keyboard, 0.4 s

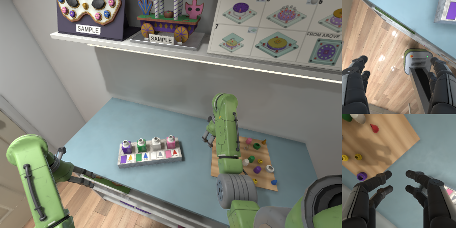R 212 636 443, 0 100 0, -81 0 -59, 28, tips 18 -22 147, 18 22 146, -18 22 146, -18 -22 147. L -391 610 218, 0 100 0, 99 0 17, 126, tips 18 74 147, 18 -74 147, -18 -74 147, -18 74 147. Base. Head -10 45. Camera 776, 0 71 71, 100 0 0

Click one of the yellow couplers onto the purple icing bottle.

R> d51 f9 s7 e17
